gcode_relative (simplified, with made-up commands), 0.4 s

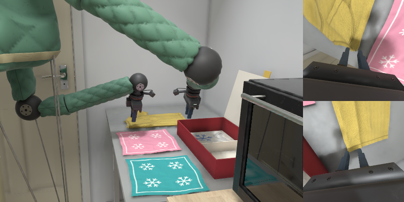R 816 -174 63, 17 30 -94, 46 82 35, 26. L 557 -31 63, 11 33 -94, -46 -82 -34, 26. Base. Camera -240 -1070 506, 64 72 -26, 75 -66 1

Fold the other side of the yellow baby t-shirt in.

T1 G91 G1 X6.6 Y12.0 Z3.9 A-1.8 B1.0 C0.0 S25.8
T2 G91 G1 X11.9 Y13.7 Z5.2 A-1.5 B0.5 C-0.5 S25.6
